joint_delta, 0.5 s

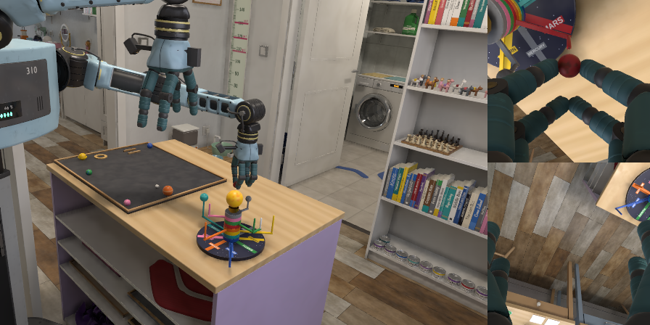R joints 128 4 -124 43 -43 100 121, 564 -94 1218, 0 0 -100, 0 100 0, 112, tips 19 -66 131, 19 66 131, -19 66 131, -19 -66 131. L joints 74 36 -71 54 -106 91 140, 603 317 927, -1 0 -100, -56 83 1, 14, tips 18 15 130, 19 -15 130, -19 -6 128, -19 7 128. Torso joints 724. Base. Camera 889 -736 1400, -25 90 -35, 95 30 9

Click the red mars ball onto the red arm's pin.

R500500500499500500500500 L498505502508501496505486t500493498i500512496m500503498r500496498 B500500500
